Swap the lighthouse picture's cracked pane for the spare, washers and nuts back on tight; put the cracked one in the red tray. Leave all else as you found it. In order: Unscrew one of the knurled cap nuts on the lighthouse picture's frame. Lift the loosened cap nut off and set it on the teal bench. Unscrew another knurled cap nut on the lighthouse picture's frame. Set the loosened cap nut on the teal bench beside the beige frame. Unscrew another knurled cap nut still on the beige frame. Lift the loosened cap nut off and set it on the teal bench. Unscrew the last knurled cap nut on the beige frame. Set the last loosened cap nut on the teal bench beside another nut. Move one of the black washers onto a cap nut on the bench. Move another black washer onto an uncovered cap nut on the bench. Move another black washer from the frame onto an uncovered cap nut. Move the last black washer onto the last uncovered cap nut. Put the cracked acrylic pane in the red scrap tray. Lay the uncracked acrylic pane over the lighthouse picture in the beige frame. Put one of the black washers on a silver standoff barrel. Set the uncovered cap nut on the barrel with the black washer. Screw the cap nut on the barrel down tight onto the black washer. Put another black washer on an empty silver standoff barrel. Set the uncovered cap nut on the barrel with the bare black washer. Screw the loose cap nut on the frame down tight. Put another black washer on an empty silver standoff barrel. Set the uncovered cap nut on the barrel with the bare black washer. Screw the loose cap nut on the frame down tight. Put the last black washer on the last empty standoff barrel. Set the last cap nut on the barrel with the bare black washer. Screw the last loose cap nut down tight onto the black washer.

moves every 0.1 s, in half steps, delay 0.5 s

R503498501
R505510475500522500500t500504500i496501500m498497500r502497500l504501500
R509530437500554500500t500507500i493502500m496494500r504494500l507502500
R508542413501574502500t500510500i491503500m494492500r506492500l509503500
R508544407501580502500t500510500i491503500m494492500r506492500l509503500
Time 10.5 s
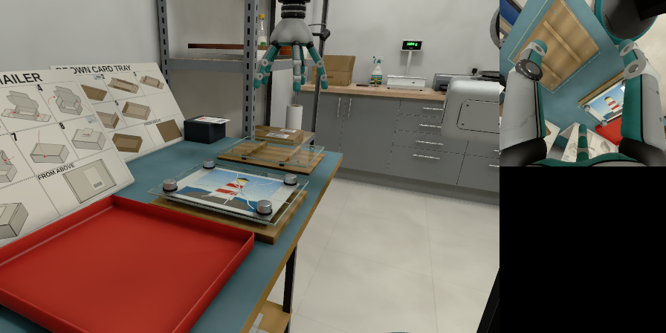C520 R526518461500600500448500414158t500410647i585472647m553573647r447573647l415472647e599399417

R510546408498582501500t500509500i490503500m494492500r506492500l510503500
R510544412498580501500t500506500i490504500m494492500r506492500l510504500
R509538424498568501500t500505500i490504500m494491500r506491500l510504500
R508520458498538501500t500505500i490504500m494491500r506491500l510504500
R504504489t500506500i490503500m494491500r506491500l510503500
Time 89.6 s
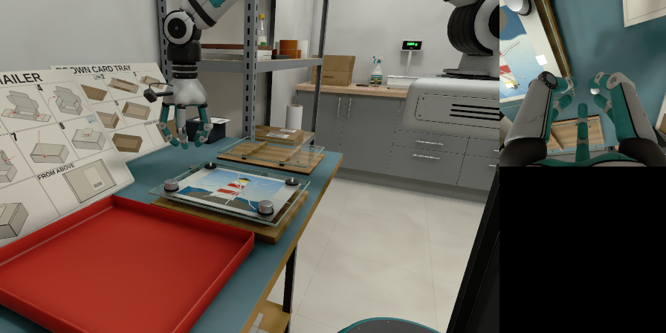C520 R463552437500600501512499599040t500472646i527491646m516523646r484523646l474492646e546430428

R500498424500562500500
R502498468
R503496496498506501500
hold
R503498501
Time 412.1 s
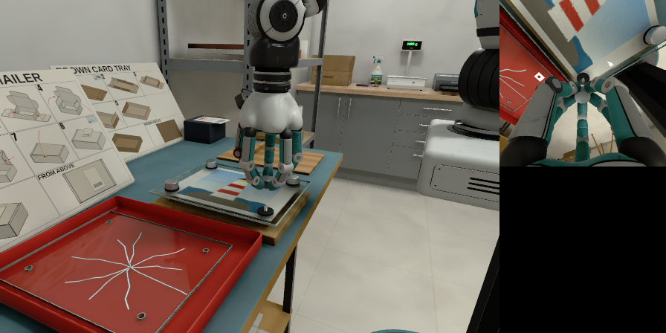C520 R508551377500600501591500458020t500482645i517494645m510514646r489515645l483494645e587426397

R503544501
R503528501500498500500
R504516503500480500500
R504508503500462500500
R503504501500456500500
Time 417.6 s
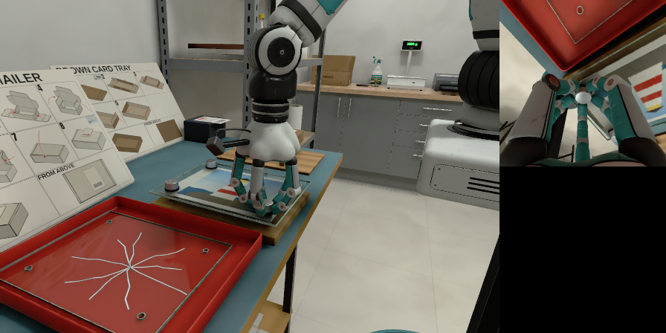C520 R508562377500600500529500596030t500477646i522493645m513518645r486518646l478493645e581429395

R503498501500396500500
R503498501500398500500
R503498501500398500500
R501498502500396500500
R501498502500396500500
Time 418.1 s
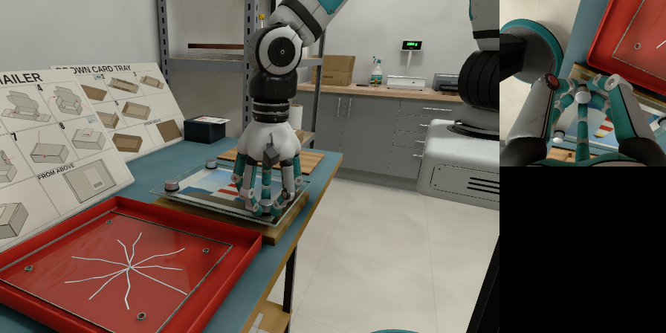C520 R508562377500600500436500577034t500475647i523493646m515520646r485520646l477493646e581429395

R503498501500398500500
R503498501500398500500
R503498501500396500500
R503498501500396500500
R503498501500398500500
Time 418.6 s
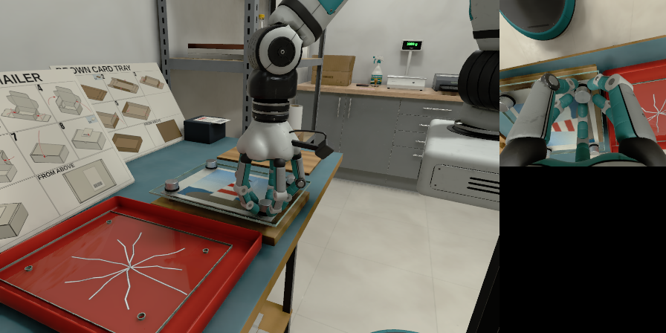C520 R508562377500600500401500490034t500475647i524493646m515520646r485520646l476492647e581429395

R503498501500398500500
R501498502500396500500
R501498502500396500500
R502498499500398500500
R502498499500398500500
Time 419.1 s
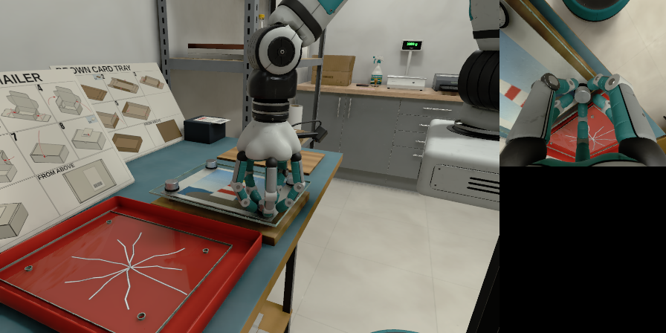C520 R508562377500600500453500412034t500475647i524493646m515520646r485520646l476492647e581429395

R503498501500396500500
R503498501498396501500
R503498501498398501500
R503498501501400502500t500501500r500499500l501501500
R503498501501432502500t500505500i497501500m498497500r502497500l504502500
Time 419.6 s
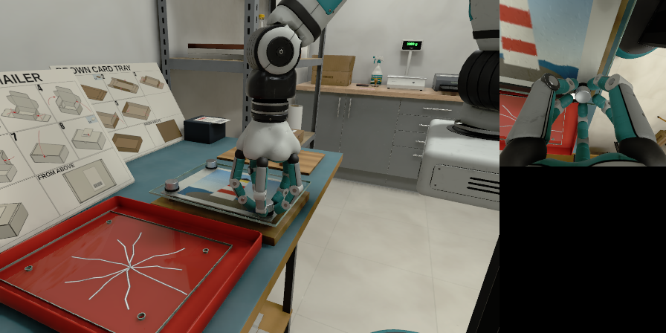C520 R508562377500600500547500412034t500475647i524493646m515520646r485520646l476492647e581430395

Ri496501500r503496500
Rt500505500m498497500l505502500
Rt500503500i496501500m497497500r503496500l504501500
Rt500501500i500499500m499500500r501499500l501500500
Rt500504498i495501498m497496498r504495497l505502497
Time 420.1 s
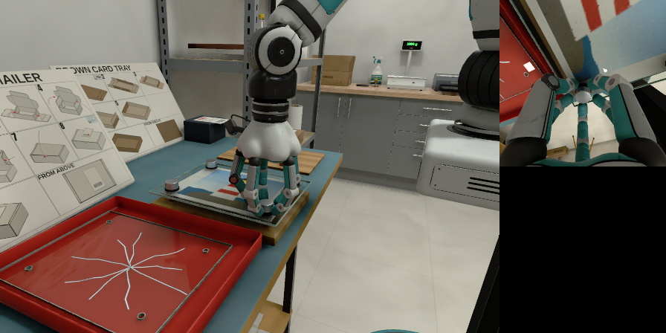C520 R508562377500600500599500486034t500476647i524493646m515520646r485520646l477492647e581429395

R503498501500502500500t500508496i490503495m494492495r507491494l510503494
R503498501500534500500t500509495i488504494m493490494r508489493l512504493
R503498501500576500500t500509495
R503496501500600500500
R503496501500604500500t500509495i489505493m493491493r507489493l512503494
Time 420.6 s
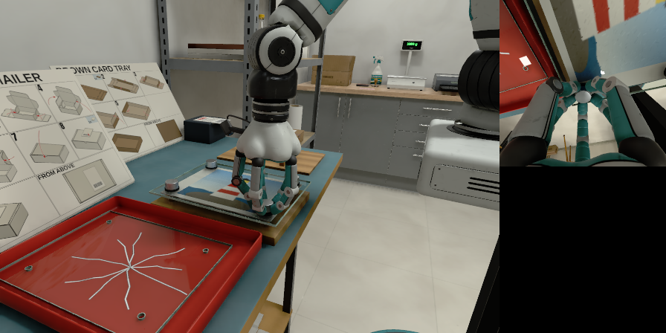C520 R508562377500600500599500490024t500481647i520493646m512517646r488516647l481494647e581429395

R503496501500604500500l512502494
R503496501500604500500m492491494
R503496501500604500500i489506494
R503496501500604500500
R504496500500602500500
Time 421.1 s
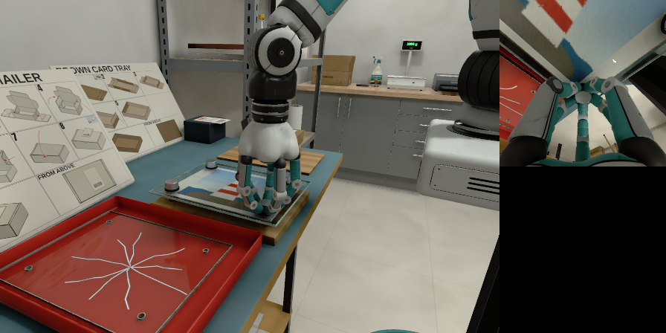C520 R508562377500600500578500437020t500482646i517493645m511515645r490515646l483495645e581430395

R504496500500602500500
R504496500500604500500
R503496501500604500500
R502496499500604500500
R504496498500604500500
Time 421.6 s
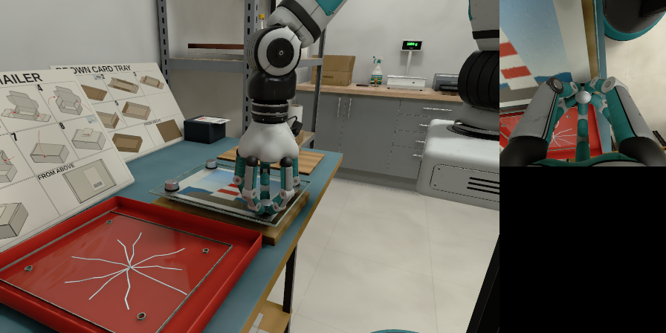C520 R508562377500600500491500400020t500483646i517494645m511515645r489515646l484495645e580430395

R504496498500604500500
R502496499500604500500
R502496499501604502500
R502496499501604502500
R502496499498602501500
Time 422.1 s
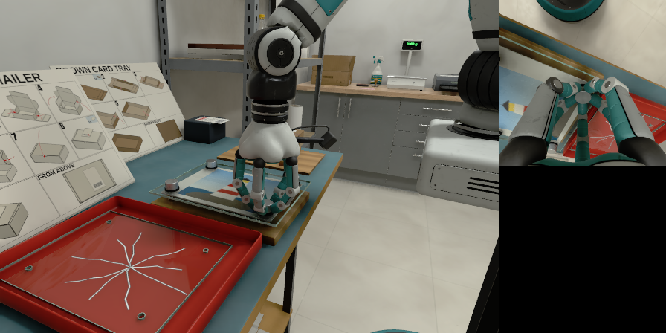C520 R508562377500600500412500452020t500482646i517494645m510515645r489514646l484495645e580430395

R502496499498602501500
R502496499500604500500
R502496499500604500500
R502496499501604502500
R502496499501604502500
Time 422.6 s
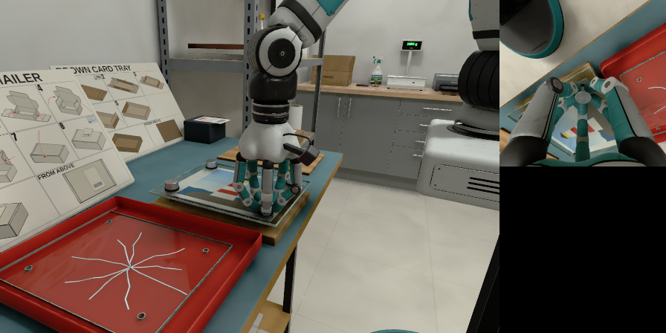C520 R508562377500600501411500546020t500483646i517494645m510515645r489515646l483495645e580430395

R500496500498604501500
R501496502498604501500r508489493l512501494
R501496502500604500500
R503496501500604500500
R503496501501590502500t500505497i493504496m495494496r506493495l508501496
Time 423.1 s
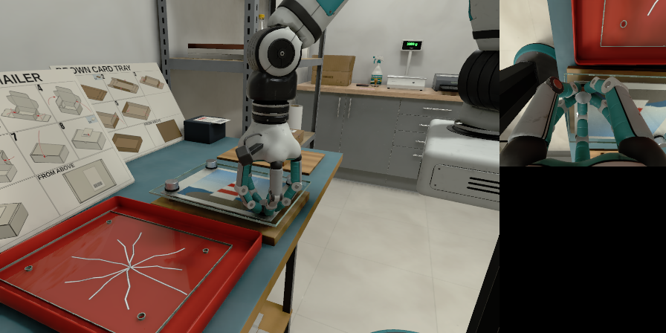C520 R508562377500600500489500599020t500483645i517494645m510515645r489515646l484495645e580430395

R503496501501550502500t500501499i498501499m499498499r501498499l502500499
R503496501500514500500t500499500i501500500m500501500r499500500l499500500
Rm500501500r499500500
R503496501500484500500m500501500r499501500l499500500
R503498501500446500500t500499500i501500500
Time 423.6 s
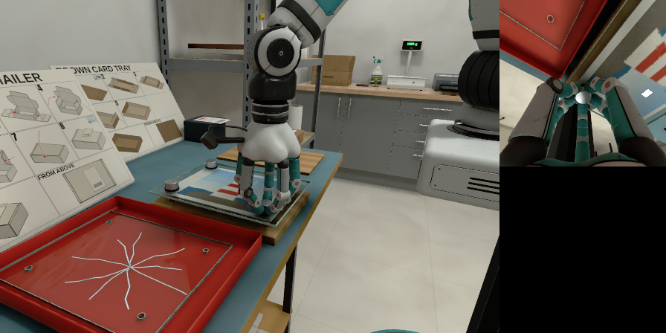C520 R508562377500600500576500565020t500483646i517494645m510515645r489515646l484495645e580430395

R503498501500412500500t500496500i503499500m502503500r498503500l497499500
R503498501500398500500r498503499l497499499
R503498501500396500500r499502500
R503498501500398500500t500498500l498499500
R503498501500398500500i502500501m501500500r500501501l498499501
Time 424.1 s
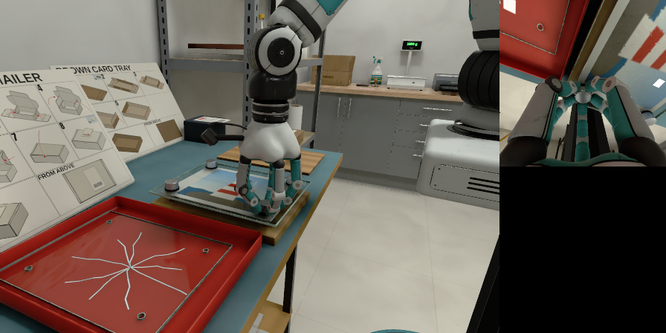C520 R508562377500600500578500562025t500481646i519494646m511517646r487516646l481494646e581429395

R503498501500396500500r499501501l498499502
R503498501500396500500t500499501m501501501l498499501
R503498501500398500500r500501500
R503498501500398500500i501499500r500501500
R503498501500396500500m501500500
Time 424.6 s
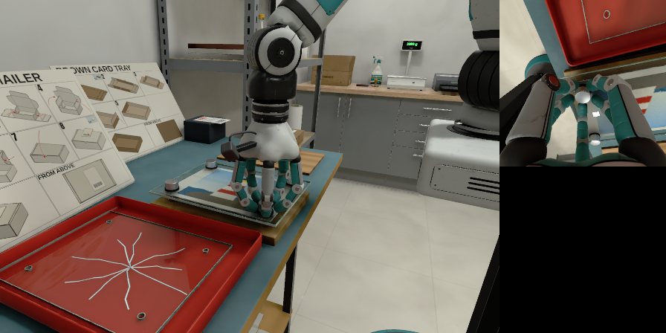C520 R508562377500600500495500600032t500476646i522493646m513520646r486519646l478493645e580430395

R503498501500396500500
R503498501500398500500
R503498501500398500500
R503498501500396500500
R501498502500396500500
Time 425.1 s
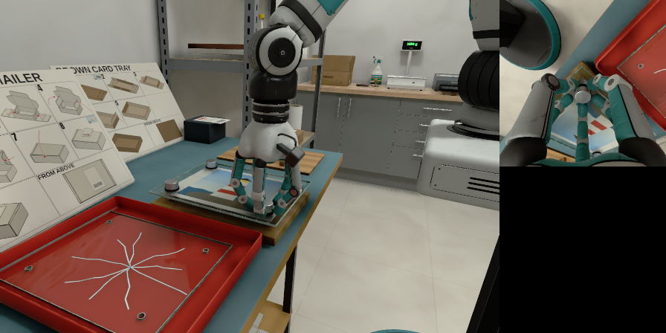C520 R508562377500600500414500551034t500475647i524492646m514521647r485520647l476492646e581429395

R501498502500398500500
R503498501500398500500
R503498501500396500500
R503498501500396500500
R503498501500398500500
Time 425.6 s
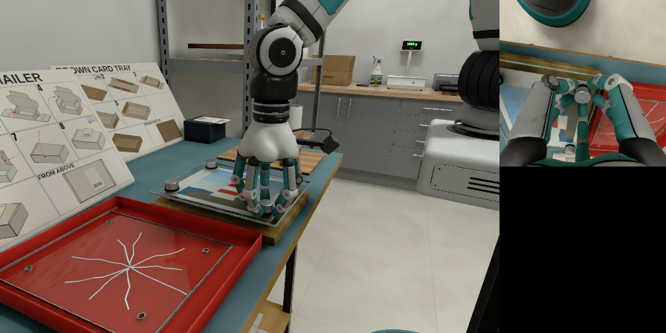C520 R508562377500600500410500457034t500475647i524492646m515520647r485520647l476492647e581429395

R503498501500398500500
R500498500500396500500
R500498500500396500500
R503498501500398500500
R503498501501398502500
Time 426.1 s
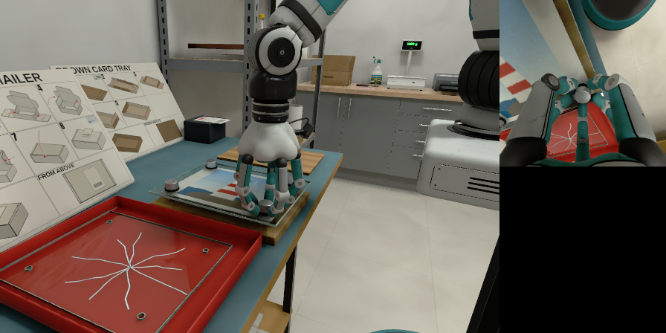C520 R508562377500600500485500401034t500475647i524492646m515520647r485520647l476492647e581429395

R503498501501396502500
R503498501500396500500t500501500
R503498501500424500500t500505500i497501500m498497500r502497500l503501500
Rt500506500i496502500m497496500r503496500l504502500
Rt500505500i496502500m497496500r503496500l505502500
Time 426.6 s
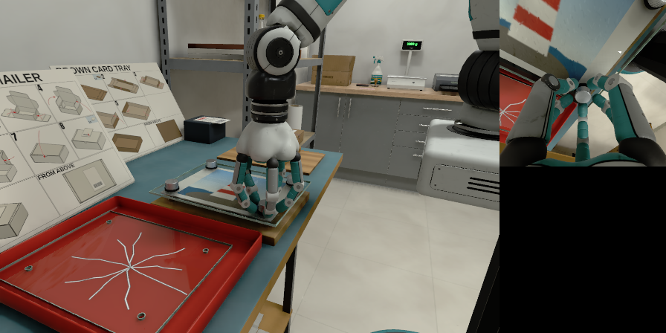C520 R508562377500600500574500432034t500475647i524492646m515520647r485520647l476492647e580430395

Ri495502500m497496500r503496500l505502500
Rt500503499i497501499m498497499r502497499l503501499
Rt500507497i492502496m495493496r505493496l507502496
Rt500510494i489504493m492490492r508489492l511504493
R503498501500526500500t500509495i491503494m493491493r507490493l509503494
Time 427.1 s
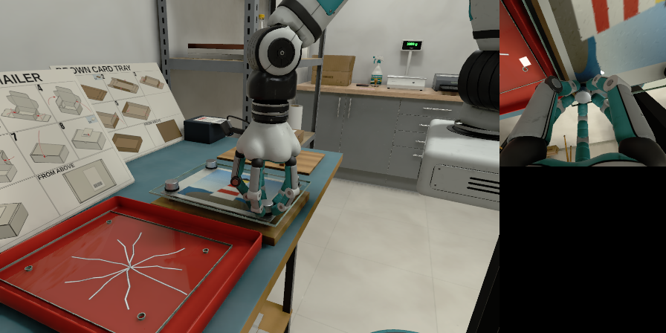C520 R508562377500600500599500489027t500480647i521493647m513518647r487518647l479493647e580430395

R503496501498568501500m494492494
R503496501498596501500t500510495i490504495m493490494r507489493l511503494
R503496501500604500500m492490494
R503494501500604500500
R503496501500604500500i490505494r507488493l511502494
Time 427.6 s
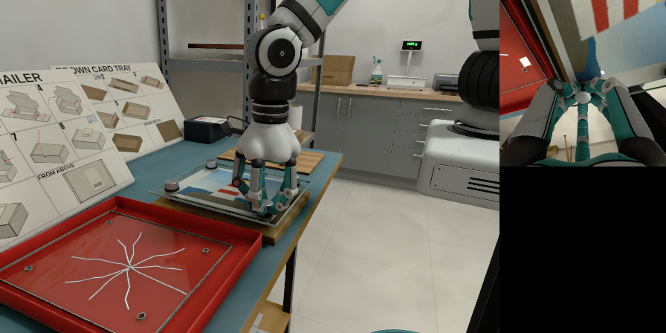C520 R508562377500600500599500486021t500482646i517494645m511515646r489515646l483495645e580430395

R503496501500604500500
R503496501500604500500
R503496501500604500500
R503496501500602500500
R503496501500602500500
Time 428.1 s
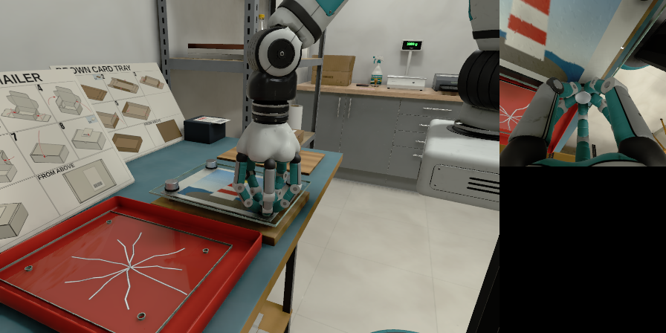C520 R508563377500600500551500414020t500482646i517494645m511514646r489515646l483495645e580430395

R503496501500604500500
R502496499500604500500
R502496499500604500500
R503496501500604500500m491491493
R503496501501604502500
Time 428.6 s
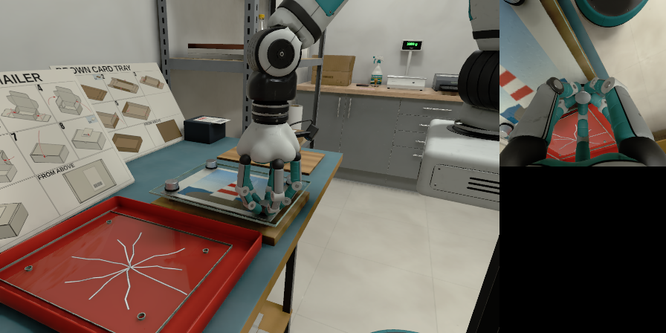C520 R508563377500600500457500410020t500482646i517494645m511514646r489515646l483495645e580430395

R503496501501604502500
R503494501498604501500
R503494501498604501500
R502496499500604500500m492491493r507488492l511502494
R502496499500602500500
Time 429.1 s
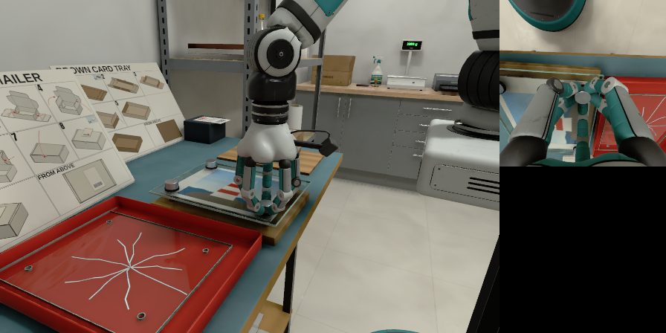C520 R508563377501600500401501486020t500482646i517494645m511514646r489515646l483495645e580430395

R503494501500602500500
R503494501500604500500i491505495l511502495
R503496501500604500500
R503494501501604502500
R503494501501604502500
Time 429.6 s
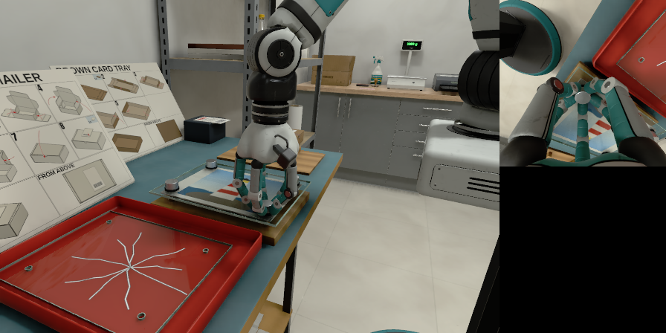C520 R508563377500600500434500575020t500482646i517494645m510515645r489515646l483495645e580430395

R503496501500604500500
R503496501500604500500
R503494501500596500500t500508496i493503497m494493496r506491495l508502496
R502494499500558500500t500503499i498501499m498497499r502497499l503501499
Rt500499500i501500500m500501500r499500500l499500500
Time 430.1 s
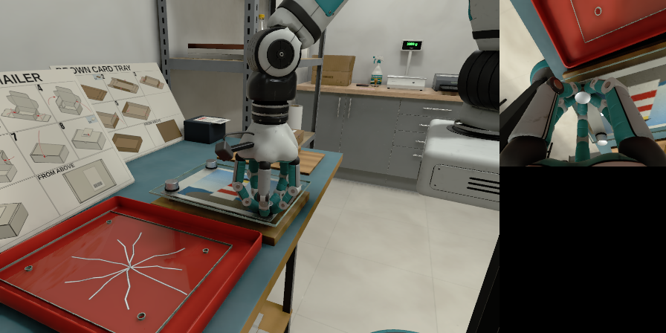C520 R508563377500600500525500597020t500482646i517495645m511515645r489515646l483494645e580430395

R503496501r499500500
R503496501500492500500m500500499r499500499
R503498501500456500500t500499499i501500499m500500499l499499499
R503498501500416500500t500497499i503499499m501502499r499502499l497499499
R504498500500398500500t500495500i504498500m502503500r498504500l496498500
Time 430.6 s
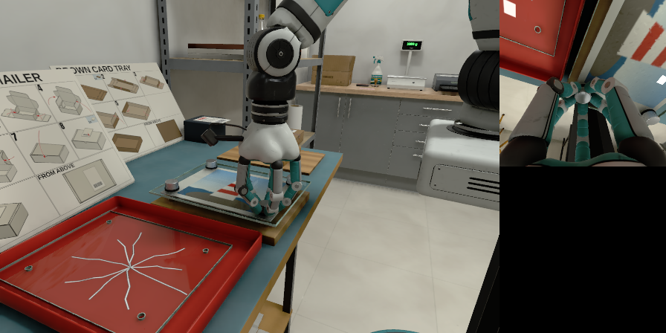C520 R508563377500600500585500553022t500482646i518494646m511515646r489516646l483495646e580430395

R504498500500396500500t500497500i503499500r498503500l497499500
R503498501500398500500t500497501i502499501l498499501
R503498501498398501500r500501501l498500501
R503498501498396501500i501500501m501501501r500501501
R503498501500396500500t500499500i501500501
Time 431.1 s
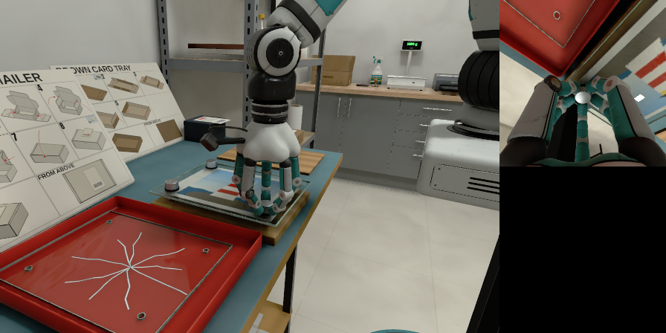C520 R508562377500600500555500584027t500479646i520494645m512517645r487517645l480494645e580430395

R503498501500398500500
R503498501500398500500
R503498501500396500500l499499500
R503498501500396500500
R503498501500398500500
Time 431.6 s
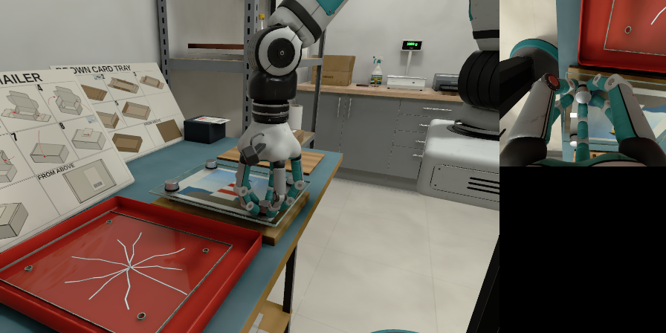C520 R508562377500600500461500592034t500475647i523493646m514520646r485521647l477493646e580430395

R501498502500398500500
R501498502500396500500
R503498501500396500500
R503498501500398500500
R503498501500398500500
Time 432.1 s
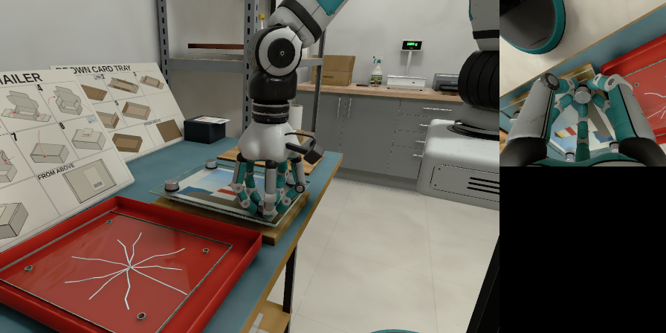C520 R508562377500600500402500519035t500475646i524492647m515520647r485521647l476492646e580430395

R503498501500396500500
R503498501500396500500
R501498502500398500500
R501498502500398500500
R503498501500396500500
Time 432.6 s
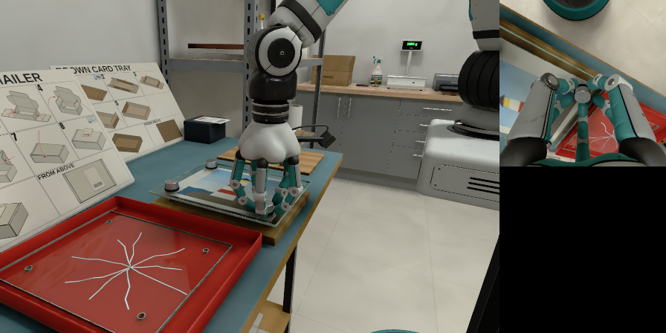C520 R508562377500600500429500429035t500475646i524492647m515520647r485521647l476492646e580430395

R503498501500396500500
R502498499498398501500
R502498499498398501500
R503498501500396500500
R503498501500396500500
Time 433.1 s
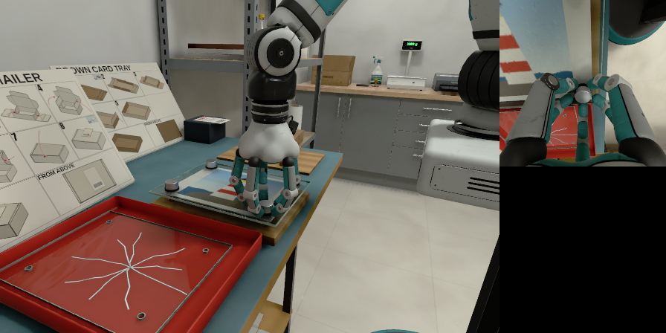C520 R508562377500600500519500402035t500475646i524492647m515520647r485521647l476492646e580430395

R503498501500418500500t500503500i497501500m498497500r502497500l502501500
R503498501501460502500t500505500i495501500m497496500r503496500l504502500
Rm497496500r503496500
Rt500505500i495501500m497496500r503496500l504501500
Ri497501500l504501500
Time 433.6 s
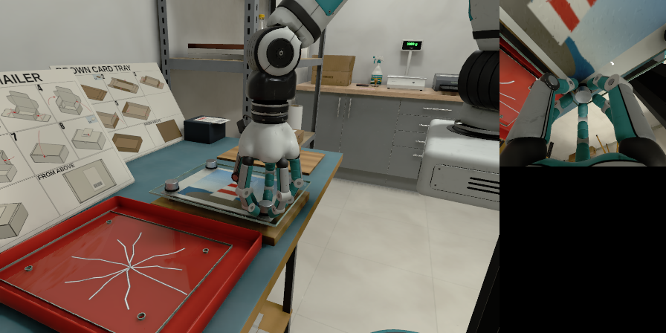C520 R508562377500600500592500462035t500475646i524492647m515520647r485521647l476492646e580430395

Rt500503498i496502497m497496497r503496497l504501498
Rt500506497i491503495m494492495r505492495l508503496
R503498501500520500500t500508495i489504493m493489493r507490493l510503494
R503496501500560500500i489504494m493489493r507490494
R503496501498592501500t500506497i492503496m495492495r505492496l506502497
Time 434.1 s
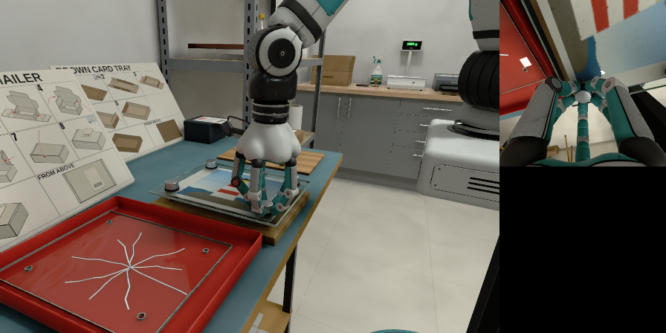C520 R508562377500600500599500488024t500480647i519494647m512516647r488516647l480494646e580430395

R501496502498602501500t500507497i491504495m494492495r505491495l507502496
R501496502500604500500t500508496i489505494m493491494r506490494l509502495
R503496501500604500500t500509495i488505493m492489492r507488492l511503494
R503496501500604500500
R503496501500604500500m492489493r507489493
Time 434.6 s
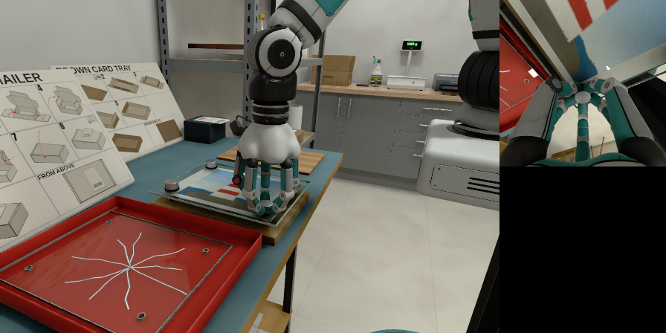C520 R508563377500600500591500459021t500481646i517494645m511514646r490515646l483495645e580430395

R503494501500604500500
R503494501500604500500
R503496501500602500500
R503496501500602500500
R503494501500604500500
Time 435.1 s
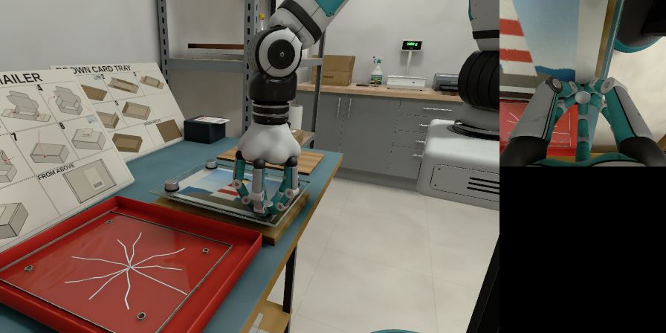C520 R508563377500600500517500401020t500482646i517494645m510514646r490515646l483495645e580430395

R503494501500604500500
R503496501500604500500
R503496501500604500500
R503494501500604500500i489506494l511502494
R504494500500604500500
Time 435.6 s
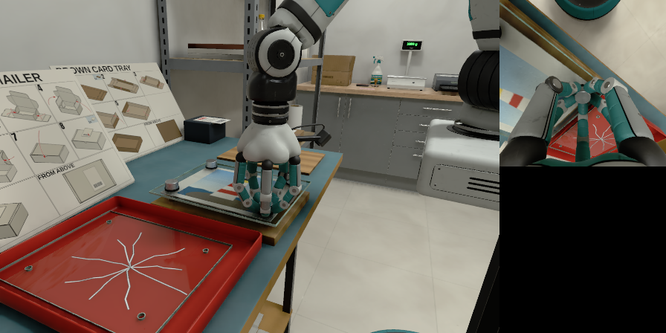C520 R508563377500600500428500431020t500482646i517494645m510514646r490515646l483495645e580430395

R504496500500604500500
R502496499500604500500
R502494499500604500500
R503494501501602502500
R503496501501602502500
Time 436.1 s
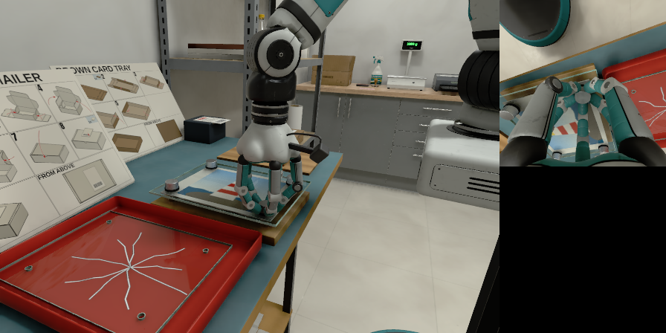C520 R508563377500600500403500522020t500482646i517494645m510514646r490515646l483494645e580430395

R502496499500604500500
R502494499500604500500
R502494499500604500500
R502496499500604500500i489505494m494488493r507488493
R503496501500604500500
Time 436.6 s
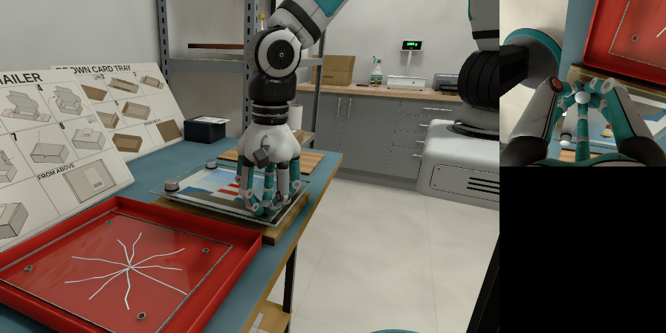C520 R508563377500600500464500593020t500482646i517494646m510515646r490515646l483494645e580430395

R503494501501600502500t500508496i490504495m495490494r506490494l509503495
R503494501501568502500t500503498i496502498m497496498r502496498l504501498
Rt500499500i500501500m500501500r500501500l500499500
Ri501500500l499500500
R503496501500494500500r500501500l499500500
